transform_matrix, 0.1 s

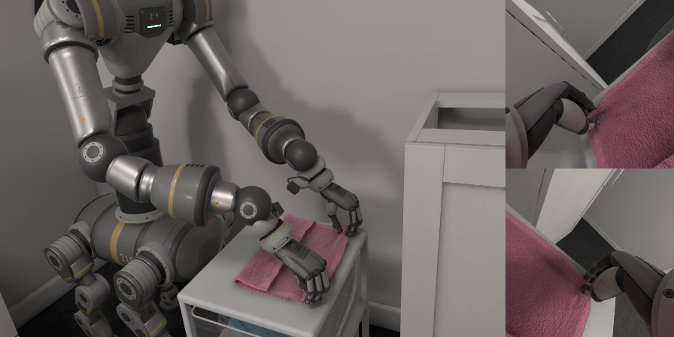R 713 -218 634, 1 0 -100, 100 5 1, 3, tips 13 32 104, 18 47 105, 3 49 105, -11 45 102, -24 46 92. L 693 10 634, 2 0 -100, -100 -5 -2, 7, tips 13 -30 104, 18 -50 105, 3 -49 105, -11 -47 103, -23 -48 92. Camera 1005 -783 1152, -53 76 -37, 84 53 -12
right matrix: -0.053 0.999 0.012 0.713 0.999 0.053 0.001 -0.218 0.000 0.012 -1.000 0.634; gripper: 0.003; thumb: 0.013 0.032 0.104; index: 0.018 0.047 0.105; middle: 0.003 0.049 0.105; ring: -0.011 0.045 0.102; little: -0.024 0.046 0.092
left matrix: 0.053 -0.998 0.016 0.693 -0.999 -0.053 -0.001 0.010 0.002 -0.016 -1.000 0.634; gripper: 0.007; thumb: 0.013 -0.030 0.104; index: 0.018 -0.050 0.105; middle: 0.003 -0.049 0.105; ring: -0.011 -0.047 0.103; little: -0.023 -0.048 0.092

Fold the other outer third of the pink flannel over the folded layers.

right matrix: -0.052 0.999 0.009 0.709 0.999 0.052 0.000 -0.220 -0.001 0.009 -1.000 0.632; gripper: 0.000; thumb: 0.014 0.041 0.101; index: 0.017 0.041 0.103; middle: 0.003 0.046 0.104; ring: -0.011 0.043 0.102; little: -0.023 0.044 0.092
left matrix: 0.053 -0.999 0.013 0.689 -0.999 -0.053 0.001 0.010 0.000 -0.013 -1.000 0.632; gripper: 0.000; thumb: 0.014 -0.040 0.100; index: 0.018 -0.045 0.104; middle: 0.003 -0.047 0.104; ring: -0.011 -0.045 0.102; little: -0.023 -0.047 0.092
